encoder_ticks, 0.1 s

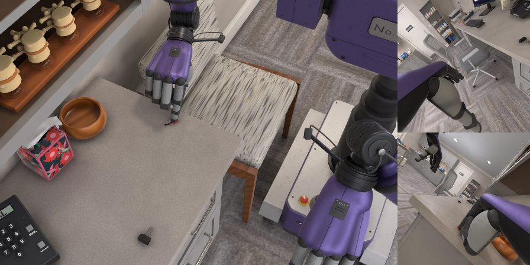R joints -1 132 -62 139 97 57 -8, 491 -601 19, 50 14 -85, 82 24 52, 0, tips 37 78 140, 30 85 218, 11 76 130, -18 70 116, -39 68 104. L joints 73 3 -54 102 26 -114 62, 762 -48 107, 0 0 -100, -100 0 0, 168, tips 26 19 216, 37 -182 218, 7 -183 219, -22 -184 213, -49 -181 180. Torso joints 296. Camera 1286 -82 1214, -52 -28 -81, -47 88 0
2042,3552,1347,3625,3157,2699,1955,0,37,78,140,30,85,218,11,76,130,-18,70,116,-39,68,104,2879,2084,1433,3211,2343,748,2749,168,26,19,216,37,-182,218,7,-183,219,-22,-184,213,-49,-181,180,296

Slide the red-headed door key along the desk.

2039,3555,1348,3624,3155,2690,1961,0,37,78,140,31,78,216,11,76,130,-18,70,116,-39,68,105,2879,2084,1433,3210,2343,748,2749,168,26,19,216,37,-182,218,7,-183,219,-22,-184,213,-49,-181,180,296
